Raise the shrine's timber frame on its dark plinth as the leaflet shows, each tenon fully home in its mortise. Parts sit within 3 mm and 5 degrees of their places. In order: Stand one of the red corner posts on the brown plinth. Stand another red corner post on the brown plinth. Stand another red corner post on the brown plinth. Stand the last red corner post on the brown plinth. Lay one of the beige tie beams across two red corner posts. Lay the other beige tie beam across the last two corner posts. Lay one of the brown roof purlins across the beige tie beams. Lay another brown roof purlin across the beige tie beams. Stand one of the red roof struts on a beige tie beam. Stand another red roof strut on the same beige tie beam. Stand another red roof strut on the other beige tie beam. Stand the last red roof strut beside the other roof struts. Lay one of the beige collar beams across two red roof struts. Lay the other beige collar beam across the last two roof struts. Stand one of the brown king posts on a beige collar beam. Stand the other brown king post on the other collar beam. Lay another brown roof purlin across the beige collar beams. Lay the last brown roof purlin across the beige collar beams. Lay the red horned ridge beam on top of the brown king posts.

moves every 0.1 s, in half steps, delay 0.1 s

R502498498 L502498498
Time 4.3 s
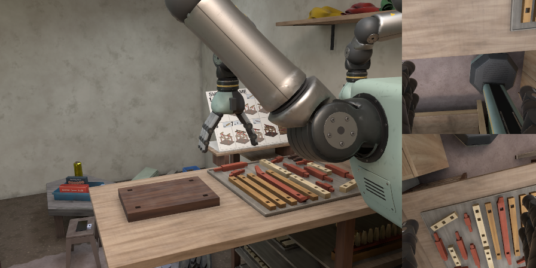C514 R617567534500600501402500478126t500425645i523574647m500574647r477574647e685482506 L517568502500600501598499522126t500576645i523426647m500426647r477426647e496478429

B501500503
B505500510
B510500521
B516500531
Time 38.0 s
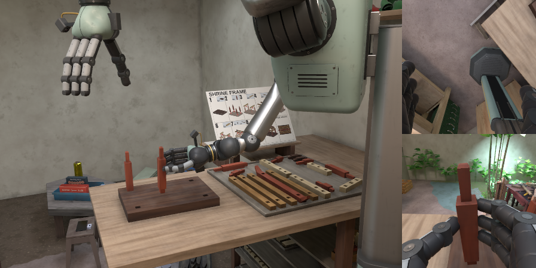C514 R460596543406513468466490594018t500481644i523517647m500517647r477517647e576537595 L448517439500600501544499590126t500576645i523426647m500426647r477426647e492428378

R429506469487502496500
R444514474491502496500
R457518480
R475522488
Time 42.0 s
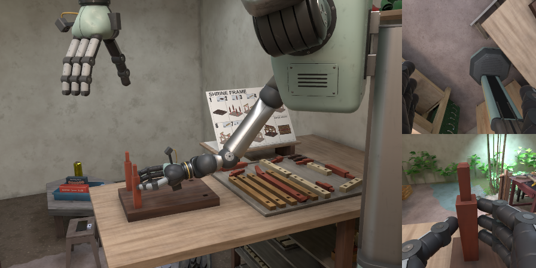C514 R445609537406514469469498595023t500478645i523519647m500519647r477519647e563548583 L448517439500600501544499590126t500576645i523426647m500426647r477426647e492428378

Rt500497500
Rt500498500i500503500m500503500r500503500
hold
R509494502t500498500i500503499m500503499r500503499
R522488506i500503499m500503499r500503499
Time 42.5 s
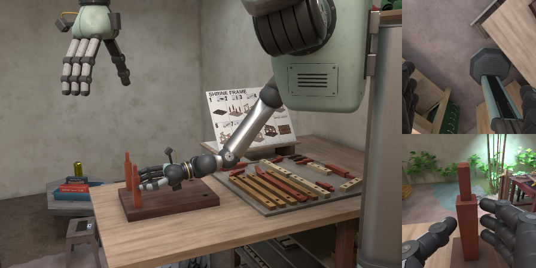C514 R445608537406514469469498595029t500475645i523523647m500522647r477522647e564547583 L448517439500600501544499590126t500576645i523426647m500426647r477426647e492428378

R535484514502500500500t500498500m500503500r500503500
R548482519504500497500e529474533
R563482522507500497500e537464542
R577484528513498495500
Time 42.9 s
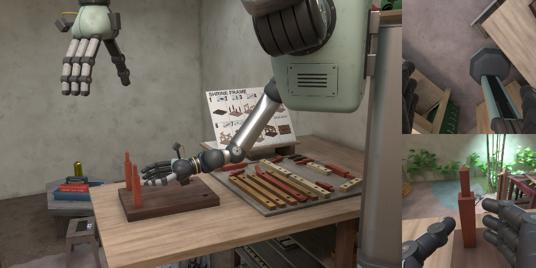C514 R455605541406517470469495595034t500474645i523525646m500525647r477525647e571542591 L449517439500600501544499590126t500576645i523426647m500426647r477426647e492428378

R590486534519498492500t500501500m500499500r500499500
R597486536523498492500t500505499i500498500m500497499r500497499
R601492536525496491500t500501500i500501500m500499500r500499500
R603494537527494491500i500499500e568440534
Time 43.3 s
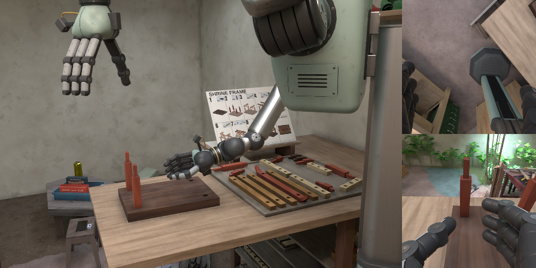C514 R476603549408528473467482593030t500476644i523524646m500523646r477523646e586531600 L449517439500600501544499590126t500576645i523426647m500426647r477426647e492428378

R601496538528494488500e566436528
R601496538532494486500e569436521
R601498538532492486500
R599498536532488486500
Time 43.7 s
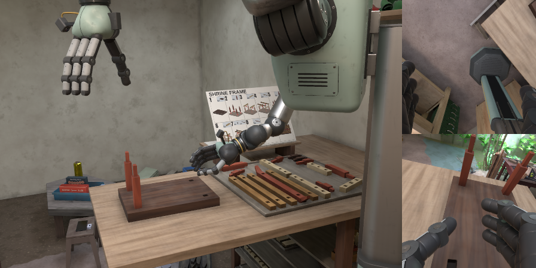C514 R498603558413543477460464585031t500475645i523524646m500524647r477524647e602517605 L449517440500600501544499590126t500576645i523426647m500426647r477426647e492427378

R598498534532488484500
R594498533532488484500
R592498533532486484500
R590500532530486484500
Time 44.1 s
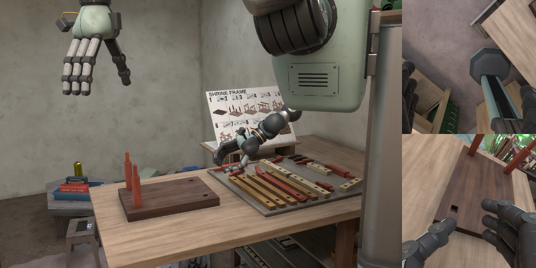C514 R519603566421558482448451570031t500475645i523524646m500524647r477524647e618504605 L449517440500600501544499590126t500576645i523426647m500426647r477426647e492427378

R588500532527486483500
R588500532527484483500
R586500532529482482500
R585500530527482481500
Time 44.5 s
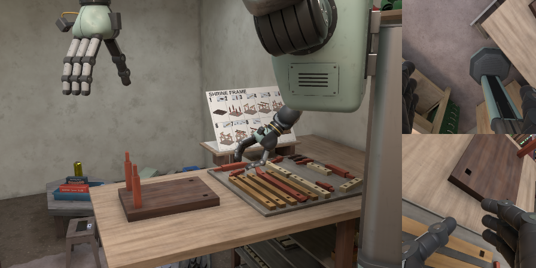C514 R539604573431571487434445551031t500475645i523524646m500524647r477524647e631492600 L449517440500600501544499590126t500576645i523426647m500426647r477426647e492427378

R585500530527482481500e551460470
R587502530527480481500e545462469
R585502530523480481500
R590502532523480479500
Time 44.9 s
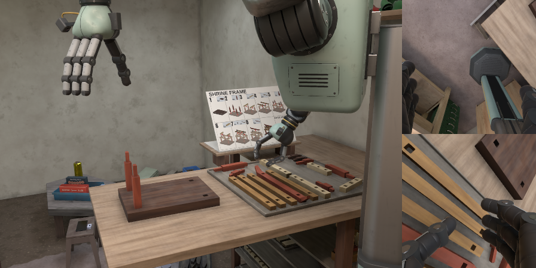C514 R558605580443582494420448530031t500475645i523524646m500524647r477524647e641483594 L449517440500600501544499590126t500576645i523426647m500426647r477426647e492428378

R588502532522478477500
R588502532522478477500
R592504533520478478500
R594504533518478478500
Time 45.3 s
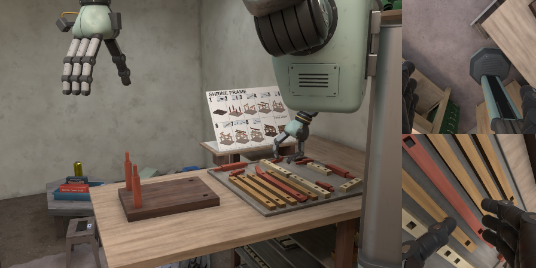C514 R578606588459591500409459508031t500475645i523524646m500524647r477524647e645474589 L449517440500600501544500590126t500576645i523426647m500426647r477426647e492428378

R594504535518476478500
R599506536518476476500e511474484
R601506536514478477500
R599506536512478479500
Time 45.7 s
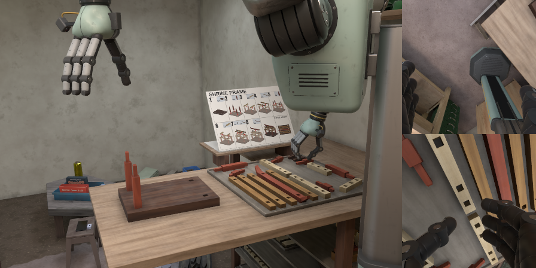C514 R599608596474596506404475487031t500475645i523524646m500524647r477524647e647468585 L449517440500600501544500590126t500576645i523426647m500426647r477426647e492428378

R601508536512480479500
R601508536510480480500
R597510536509482482500
R590512534507486484500
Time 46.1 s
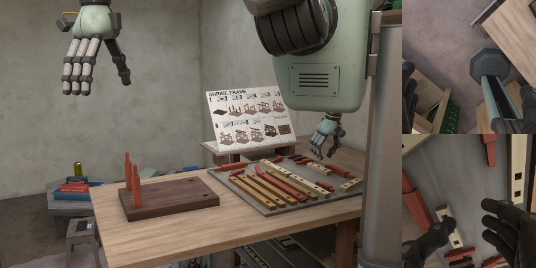C514 R619610604486598510405489472031t500475645i523524646m500524647r477524647e647466585 L449517440500600501544499590126t500576645i523426647m500426647r477426647e492428378

R581512527506488489500
R570514523504492491500
R552518516503496493500
R535520512e501522506
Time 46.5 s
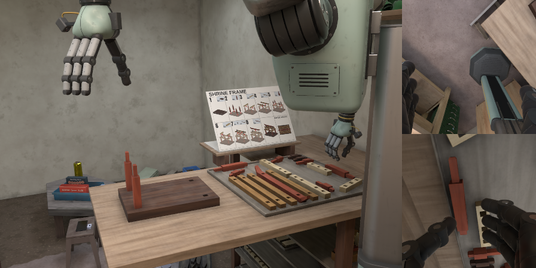C514 R636614611493599513406498465031t500475645i523524646m500524647r477524647e645468587 L449517440500600501544500590126t500576645i523426647m500426647r477426647e492428378

R520516506
hold
hold
hold
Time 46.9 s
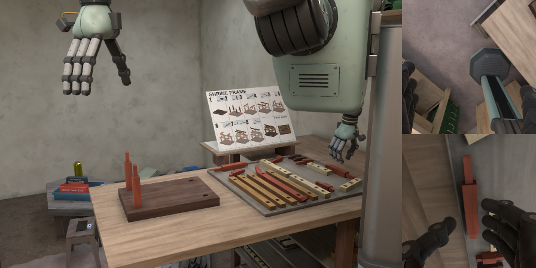C514 R639616612493599513406498465031t500475645i523524646m500524647r477524647e645470587 L449517440500600501544500590126t500576645i523426647m500426647r477426647e492428378

hold
hold
R501500496
R501500494
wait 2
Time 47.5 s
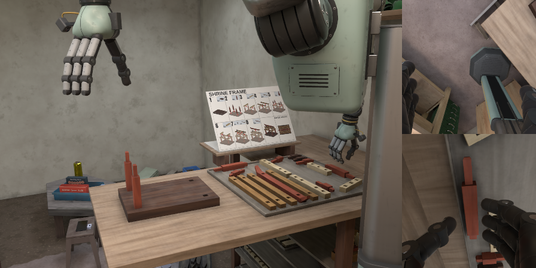C514 R639617611494599513406499465031t500475645i523524646m500524647r477524647e645470587 L449517440500600501544500590126t500576645i523426647m500426647r477426647e492428378

hold
R498514498
R498530498
R498538500502498502500
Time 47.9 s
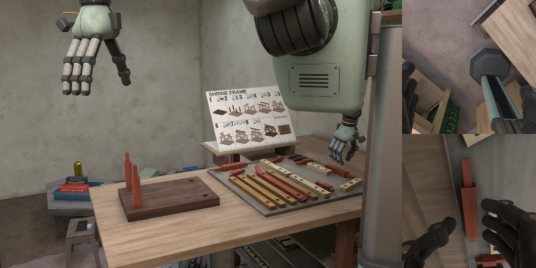C514 R638620612493599513406498465031t500475645i523524646m500524647r477524647e644474589 L449517440500600501544499590126t500576645i523426647m500426647r477426647e492428378

R502538500
R502534498
R501528496e474528523
R501522496e476526521
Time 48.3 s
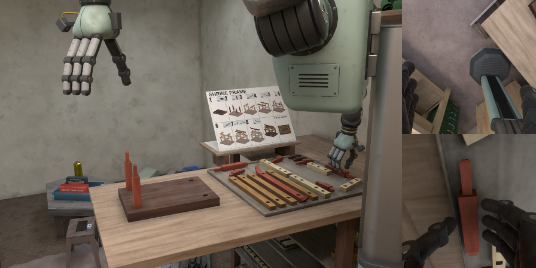C514 R638628612493599514407498464031t500475645i523524646m500524647r477524647e640481594 L449517440500600501544500590126t500576645i523426647m500426647r477426647e492428378

R501514496e484520513
R500506498e489510508
hold
hold
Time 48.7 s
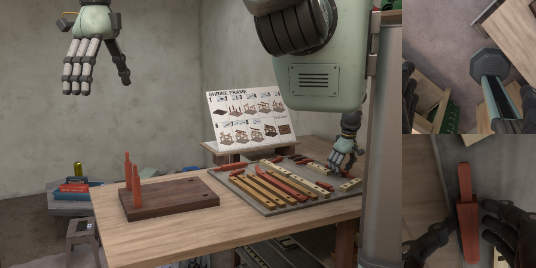C514 R638630612493599514407498464031t500475645i523524646m500524647r477524647e637483596 L449517440500600501544500590126t500576645i523426647m500426647r477426647e492428378

Rt500501500m500498500r500498500
Rt500505500i500496500m500495500r500495500
Ri500492500m500495500r500495500
Rt500504500i500496500m500495500r500495500
Rt500499500i500496500m500495500r500495500
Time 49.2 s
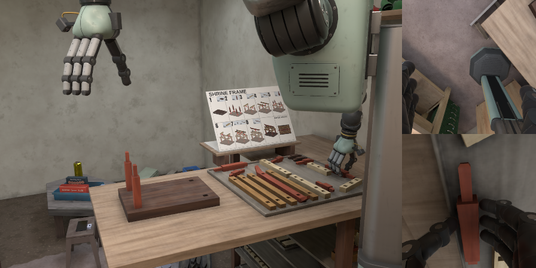C514 R638630612493599514407499464024t500477645i523519646m500520647r477519647e637483596 L449517440500600501544500590126t500576645i523426647m500426647r477426647e492428378

Rt500501500i500501501m500499500r500499500
Rt500510497i500497499m500496498r500496498
Rt500519493i500492497m500493497r500493497
Rt500524490i500489496m500490496r500490496
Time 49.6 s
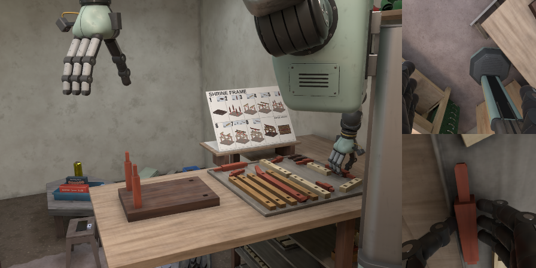C514 R638630612493599514407499464021t500478645i523517646m500517646r477516646e637483596 L449517440500600501544500590126t500576645i523426647m500426647r477426647e492428378

Rt500522490i500491497
Ri500491497m500490497r500490497
Rt500521491
hold
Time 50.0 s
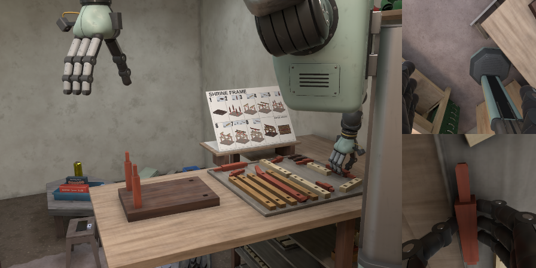C514 R639630612493599514407499464019t500479645i523516646m500516646r477516646e637483596 L449517440500600501544500590126t500576645i523426647m500426647r477426647e492428378

R495496497
R495482495
R489466494
R482454493500504500500t500520492m500491497
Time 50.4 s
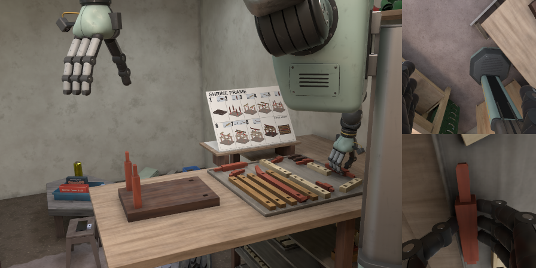C514 R637627612493599514407498464018t500480644i523516646m500516646r477516646e639480595 L449517440500600501544500590126t500576645i523426647m500426647r477426647e492428378

R470448493500508500500t500519492
R450446493498514502500i500492497
R429448491499520504500
R410452487499526504500
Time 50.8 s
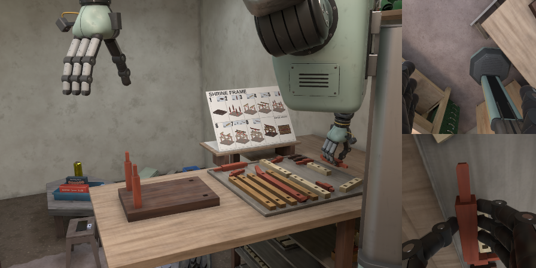C514 R626616610493599514404497474018t500480644i523516646m500516646r477516646e642470590 L449517440500600501544500590126t500576645i523426647m500426647r477426647e492428378

R397456485499530504500
R389462487497534505500
R387468485497538505500e499518506
R385472485497540507500
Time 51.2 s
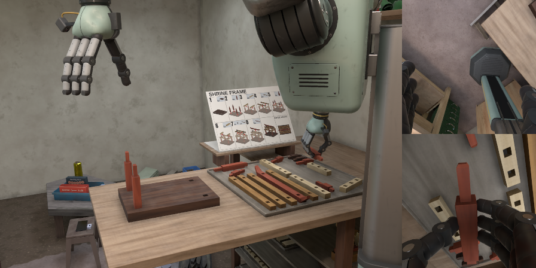C514 R602607607493599514400493499018t500480644i523517646m500516646r477516646e643469589 L449517440500600501544500590126t500576645i523426647m500426647r477426647e492428378

R386474487496540509500
R388476487489540518500
R386478487484542532500
R387480485477542541500
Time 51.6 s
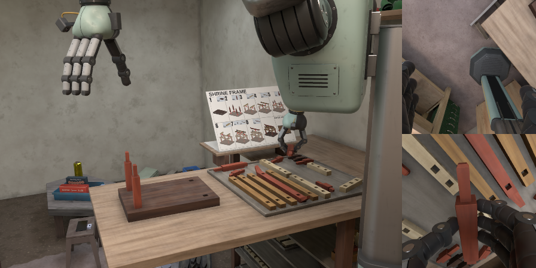C514 R577602605483598509407481531018t500480644i523517646m500516646r477516646e640476593 L449517440500600501544500590126t500576645i523426647m500426647r477426647e492428378

R389482487472538544500
R392484488466536547500
R394488488463532550500
R398490491460528548500
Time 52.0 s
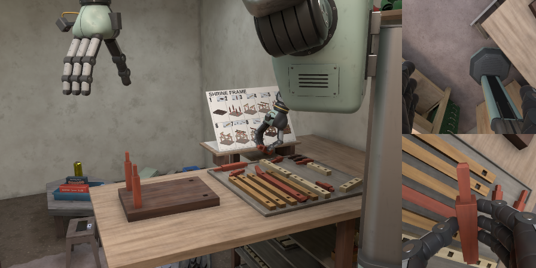C514 R552598602451587494429464561018t500480644i523517646m500516646r477516646e638480595 L449517440500600501544499590126t500576645i523426647m500426647r477426647e492428378

R398490491456526547500
R394492490454522548500
R394494488452520548500
R391496486451516544500
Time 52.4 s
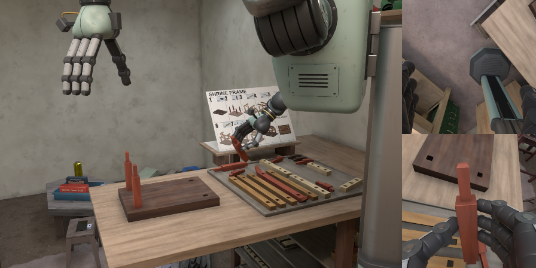C514 R528596600423560479454470583018t500480644i523517646m500516646r477516646e629492601 L449517440500600501544500590126t500576645i523426647m500426647r477426647e492428378

R389498487453510542500
R393500486458506537500
R399504485461506530500e408590510
R411506484468504524500e414582500
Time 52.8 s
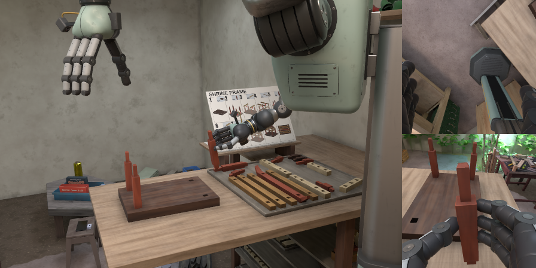C514 R504595597410528468464490593018t500480644i523517646m500516646r477516646e611511605 L449517440500600501544500590126t500576645i523426647m500426647r477426647e492428378

R424508486477502519500
R441516489486500511500
R456520492491502508500
R474522493
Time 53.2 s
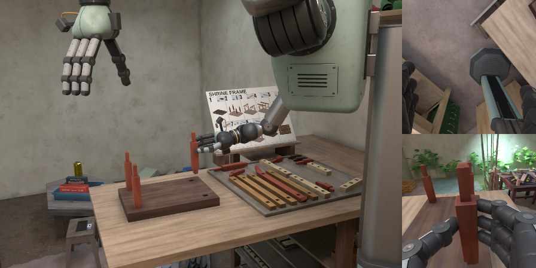C514 R489598595407515465465499594018t500480644i523517646m500516646r477516646e598524603 L449517440500600501544499590126t500576645i523426647m500426647r477426647e492428378

R489520496
R498510498
hold
hold
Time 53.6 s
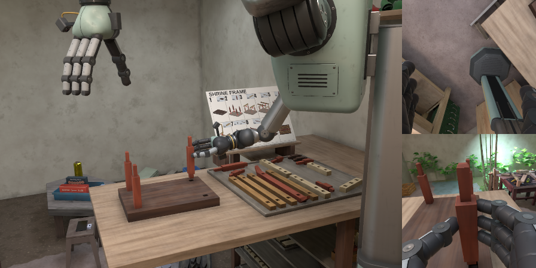C514 R488601595407514466465499594018t500480644i523517646m500516646r477516646e596528602 L449517440500600501544499590126t500576645i523426647m500426647r477426647e492428378

R502498500
hold
R500502498
R500504498502502500500t500518493m500490496
R500506500502504500500
R502506500502504500500
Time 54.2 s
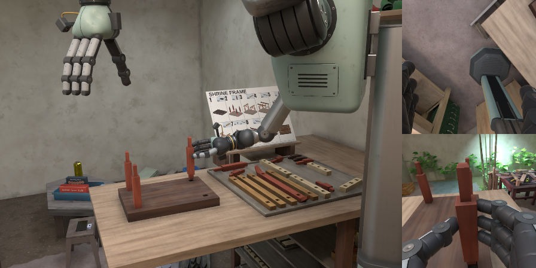C514 R487602595407515467466498594018t500480644i523517646m500516646r477516646e596528601 L449517440500600501544499590126t500576645i523426647m500426647r477426647e492428378

R502506498
R500508498
R500508498
R502508498
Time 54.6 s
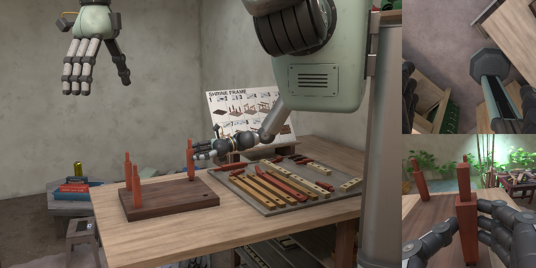C514 R487605595406515468468498595018t500480644i523517646m500516646r477516646e595530601 L449517440500600501544500590126t500576645i523426647m500426647r477426647e492428378

R502508498
R502508498
R502508498e505512493
R502510498e506514491
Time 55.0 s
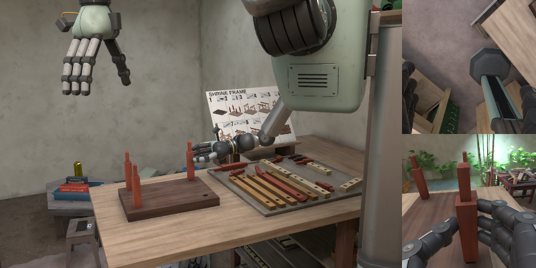C514 R487607595406515468468498595018t500480644i523517646m500516646r477516646e595532599 L449517440500600501544499590126t500576645i523426647m500426647r477426647e492428378

R502510498e502512491
R502508498e498512492
hold
hold
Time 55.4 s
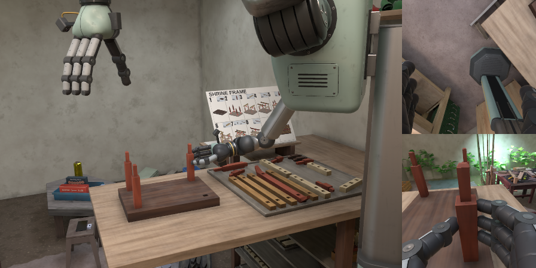C514 R487609595406515468467498595018t500480644i523517646m500516646r477516646e595534598 L449517440500600501544500590126t500576645i523426647m500426647r477426647e492428378

hold
R502498500
hold
hold
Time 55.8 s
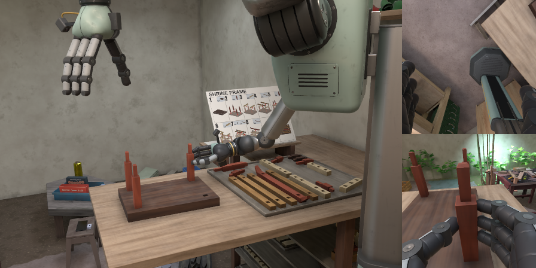C514 R487609595406515468468498595018t500480644i523517646m500516646r477516646e596534598 L449517440500600501544499590126t500576645i523426647m500426647r477426647e492428378

R502498498
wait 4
Rt500517493
Rt500508497i500496499m500495498r500495498
Rt500499500i500500501m500500501r500500501
Ri500501500m500501500r500501500
hold
Rt500500499i500501499m500501499r500501499
Rt500499500i500502500m500502500r500502500
Rt500498500i500502500m500502500r500502500
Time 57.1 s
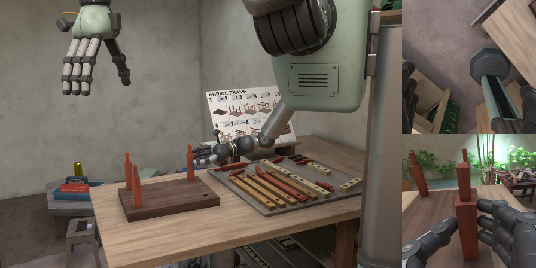C514 R487609595406515468468498595024t500477644i523519646m500519646r477519646e596534598 L449517440500600501544499590126t500576645i523426647m500426647r477426647e492428378

Rt500499500i500501500m500501500r500501500
R508494500t500496500i500504500m500504500r500504500
R517490505i500504500m500505500r500505500
R529484511501500496500i500504500r500505500
R534478516504500491500
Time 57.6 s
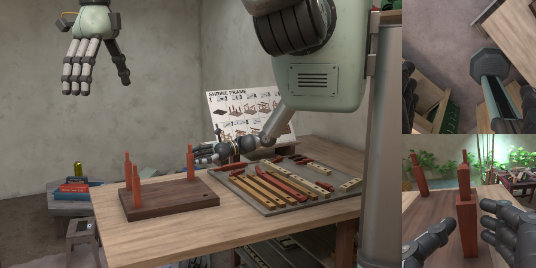C514 R490607596407517468468498595032t500474644i523523646m500523646r477523646e598531600 L449517440500600501544499590126t500576645i523426647m500426647r477426647e492428378

R533476524507500484500
R532478530512500475500
R533482536516498464500t500501500r500499500
R534488538518498456500t500504499i500499500m500498500r500498500
